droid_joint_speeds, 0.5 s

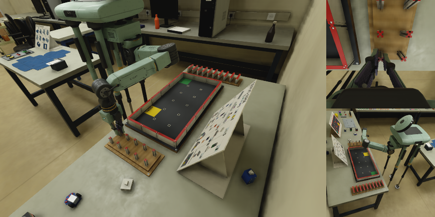R joints 10 103 94 100 78 84 71, 481 -446 816, 0 0 -100, 0 -100 0, 11. Torso joints 595. Base. Camera 1001 -729 1382, -48 60 -64, 82 57 -7

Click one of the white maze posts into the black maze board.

[-0.09, 0.13, -0.17, 0.00, -0.16, 0.14, 0.06, 1.00, 0.000, 0.000, 0.000, 0.000]
